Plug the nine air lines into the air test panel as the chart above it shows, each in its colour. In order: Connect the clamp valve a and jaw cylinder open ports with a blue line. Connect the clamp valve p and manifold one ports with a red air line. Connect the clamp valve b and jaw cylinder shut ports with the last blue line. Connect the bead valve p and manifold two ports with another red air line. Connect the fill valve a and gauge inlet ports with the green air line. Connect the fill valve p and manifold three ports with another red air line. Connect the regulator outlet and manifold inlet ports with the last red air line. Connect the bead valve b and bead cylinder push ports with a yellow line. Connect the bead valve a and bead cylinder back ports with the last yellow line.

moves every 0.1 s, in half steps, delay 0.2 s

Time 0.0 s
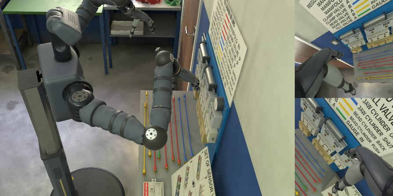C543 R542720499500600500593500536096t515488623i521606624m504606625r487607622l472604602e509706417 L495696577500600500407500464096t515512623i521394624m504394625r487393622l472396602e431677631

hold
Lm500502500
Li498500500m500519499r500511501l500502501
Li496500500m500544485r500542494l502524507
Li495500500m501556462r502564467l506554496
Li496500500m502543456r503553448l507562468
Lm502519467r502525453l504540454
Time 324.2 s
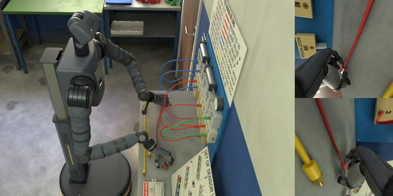C543 R529844476518574435597500526010t517529606i517565608m506544574r490540566l479540559e423814475 L531844601517574565403501525010t517471606i518435607m507457575r490460566l478461559e471793651

Rt500502500i500495500 Lt501497500i500504500
Rt501503500i501495500 Lt501496500
Ri501495500 Li501505500
Rt500503500i500495500 Lt500497500i500505500
Rt500503500i501495500
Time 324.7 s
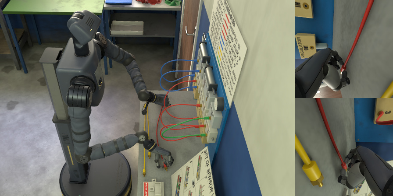C543 R530844476518574435597499526006t518531606i518561608m506544574r490540566l479540559e423814476 L531844601517574565403501525006t517468606i518438607m507457575r490460566l478461559e471793651

Ri501495500 Lt500498500i500504500
Rt501501498i501497498 Lt501499499i501503499m500500499
Rt501509495i502490494m500500497r500500498l500500498 Lt502491495i502510495m500500497r500500498l501500498
Rt502517490i503484489r500500497 L499504502t503484491i504516490r500500497
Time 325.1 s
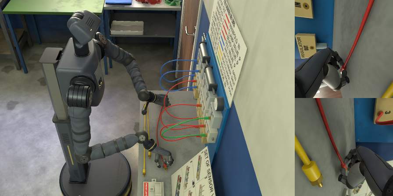C543 R530844476518574435597499526003t518533607i519559608m506544574r490540566l479540559e423814476 L531844601517575564403501525003t517467606i518441608m507457575r490460566l478461559e471793651

Rt502519490i503483489m500500497l500500497 Lt502482490i503517489m500500497l501499497
Rt502520489i503481488m500500497r500500497 Lt502480489i504519488m500500497r500500497
Rm500500497r500500497l501501498 Lm500500497r500500497l501500498
Rm500500497l501501498 Lm500500497l500500498
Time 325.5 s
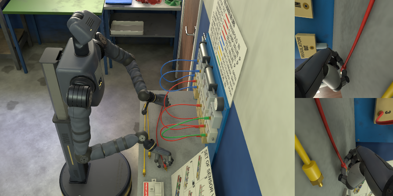C543 R530844476518574435597499526002t518534606i519558608m506544571r490540563l479540556e423814476 L531844601517575564403501525002t518466606i519441607m507457571r490460563l479460556e471793651

Rm500500497r500500497l501501498 Lm500500497r500500497l500500498
hold
Rm500500497r500501497l500500498 Lm500500497r500499497l500499498
Re509490465
Rm500500497r500501498l500500498e521476431 Lm500500497r500499498l500499498
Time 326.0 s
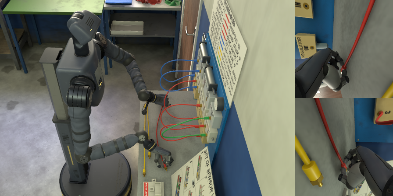C543 R530844476518574435597499526002t518534606i519558608m506544566r490540559l479541554e423814476 L531844601517575564403501525002t517466606i519441608m507456566r490460559l478460554e471793651

Re530468419
Re536464422
Ri503481487m500501499r499501499l500501499e538460427 Lm500499499r500499499l500500499
Re539458434
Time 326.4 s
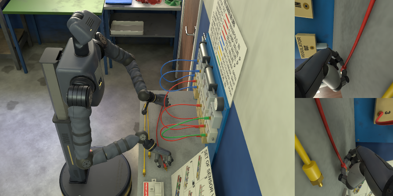C543 R530844476518574435597499526002t518534606i519558608m506544563r490541557l479541552e429808461 L531844601517575564403501525002t517466606i519441608m507456564r490459557l478459552e471793651

Re543456440
Rt503520488r500501499e545454445
Re545454452
Re546454459
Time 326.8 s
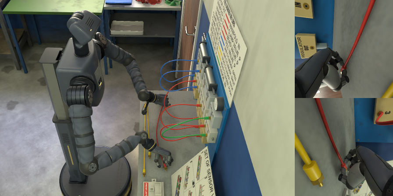C543 R529844476518574435597499526002t518534606i519558608m506545563r490542556l478542551e438799448 L531844601517575564403501525002t517466606i519441608m507455563r490458556l478459551e471793651

Re546454465
Re546454470
Re543454475
Re544454480
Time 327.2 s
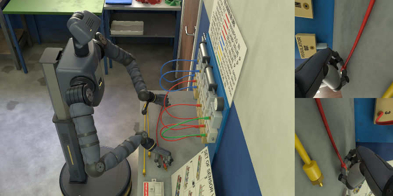C543 R529844476518574435597499526002t518534606i519558608m506545563r490543556l478542551e447789440 L531844601517575564403501525002t517466606i519441608m507455563r490458556l478459551e471793651

Re544456484
Re543458486
Re543458490
Re542458494
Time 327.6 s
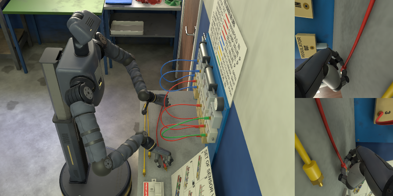C543 R529844476518574435597499526002t518534606i519558608m506545563r490543556l478542551e456780437 L531844601517575564403501525002t517466606i519441608m507455563r490458556l478459551e471793651

Re543456497
Re543458501
Re542458503
Re543458506
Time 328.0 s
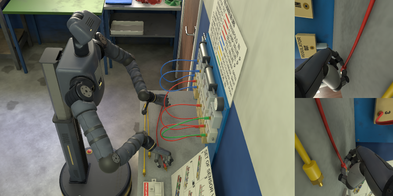C543 R529844476518574435597499526002t518534606i519558608m506545563r490543556l478542551e465771436 L531844601517575564403501525002t517466606i519441608m507455563r490458556l478459551e471793651

R500488500499498502500e532460503 L500488500500502500500
R499462502497496503500e512464492 L498462499500504500500
R486444507494492504500t502518490i503483489e498466484 L501446498500510500500t503483490i503517489r500499499
R464444513492484508500t501513492i502486492m500501499r500501499l500501499 L501450498502516501500t502487493i502513492m500499499l500499499
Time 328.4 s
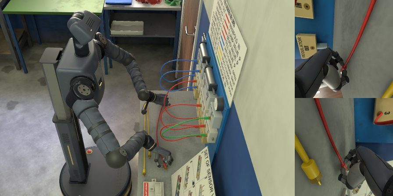C543 R530840476518574435596501528002t518534606i519558608m506545563r490543556l478542551e471763436 L531840601518575564403501526002t517466606i519442608m507455563r490458556l478459551e472792652

R439450520489478510500t501509495i502491495 L504464500502524501500t502492496i502509495
R421460527484472513500 L506482501500530500500i500509495
R425460544484468513500t501511494i500489493 L508492506499534502500i498509494
R442452564483468514500t501513493i500487491m500500501l500499501e527492514 L509496510499534502500l501500501
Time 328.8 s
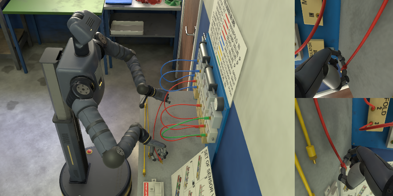C543 R518829480524570433590510542003t518534606i521558608m506546562r490543555l478543550e468758431 L532833601528574561409500542003t518466606i521442608m507455562r490457555l478458550e472786658

R464444583484470513500t502515492i501485490e558494538 L507498514500532500500t501490495
R484442593484472513500t502517490i502483489r500500501 L505500513498530499500t501491495i501509495
R497440597486474512500t503518489i501482487e585488571 L505498513497528501500t501490495
R504440597488476512500t502517491i502483489e586480583 L505498513499526502500
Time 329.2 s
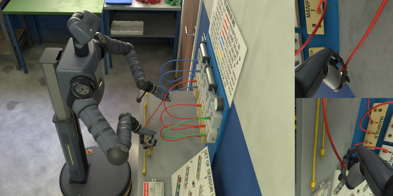C543 R510818496533564431577523559003t518534606i520558608m506546563r490543555l478542551e477757438 L534832603542574552422500562003t518466606i519442608m507455562r490457556l478458551e468780667

R510440598489478510500t501512493i502487492m500500499r500500499l501500499e581476589 L503500512500524500500t501491495
R514442598489480510500t500509495i502491495 L503500512500524500500
R519442597487478510500 L506498511500524500500
R523444597489478510500t502508496i496491494 L510498513498524499500t501490495m500500501
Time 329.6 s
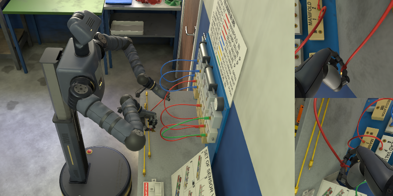C543 R512805517540561432564534569002t518535606i525557608m506546562r490543555l478542550e494752456 L535832605550575544435500576003t519466606i518442608m507455562r490457556l478458551e465773674

R532446592489476510500r499500500l500500501 L512500512499526502500t501491495
R541446587487474510500t503509495m500500501 L517500512499528502500t500491495
R555450578486470512500t502512494i502488493 L527498509500532500500t500489494i502510494
R571458568486468513500t502514492i502486491e517450547 L534498506499534502500t501487493i503512492
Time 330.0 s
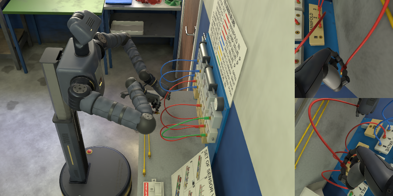C543 R518793537548558434548546575003t519534606i519558608m506546562r490543555l478542551e503746474 L538832607557575533450499587003t519466606i518442608m507455563r490457556l478458551e463767678

R588472549486468513500t501516491i501484489 L544494504499534502500t501485492i503514491
R601490533486468513500t502517490i498483487 L553490499499534502500t501483490i503516489
R602518522486468513500t504519489i502481486e503510514 L556486496500534500500t502481489i502518488e552440490
R596546520486470512500 L560478493498532499500t502480488i503518487
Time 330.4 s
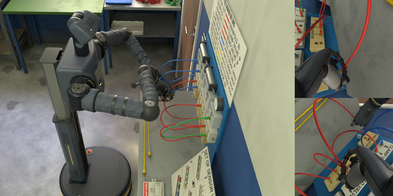C543 R536787549557556439525559577002t518534606i519557608m506546563r489543555l478542551e506737482 L547831607563575518473499596003t518466606i519442608m507454563r490457556l478458551e468759679

R578574521489474510500i504482487 L557474494499526502500
R560592524491480507500 L551470494499520502500
R545596522493484506500 L543468497500516500500t502482490i503517489
R538590518494486504500 L534470497500512500500t502484491i503515490m500500499
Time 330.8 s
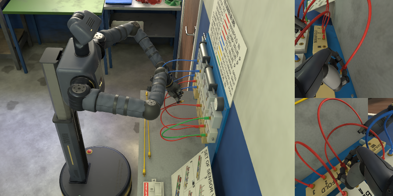C543 R554800554563555445506567574002t521534606i519557608m506546563r489543555l478542551e506744488 L559826605566575505493500600003t518466606i519442608m507454563r490457556l478458551e482742673

R536574513497488503500 L528476497500508500500t501489494i502511493r499499499l500500499
R535556511497492501500 L523480497502506501500t501491496i502509495
R539534506500496500500 L518484499501504503500i502509495
R540516502t500519488 L515486500
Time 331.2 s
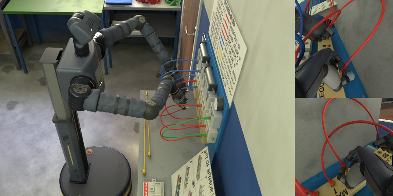C543 R562816558565555448498570571002t521534606i519557607m506546563r489543555l478542551e506752496 L566820605566575500500500600003t518466606i519442608m507455562r490456555l478458550e490730666

R531506498 L509492499
Rt499515491i503486491m500500499 Lr500500501l500500501
R502500501t498510494i502490494r500501499l500501499
Rt498508496i502492496
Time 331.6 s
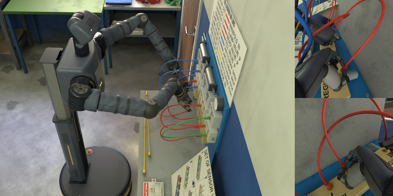C543 R568818559566555448498570572002t521534606i519557608m506546563r489543555l478542551e505754499 L568818605565576500501500600003t518466606i520442608m507455562r489456555l478458550e492726663

hold
Ri502491495r500500501l501499500
hold
hold
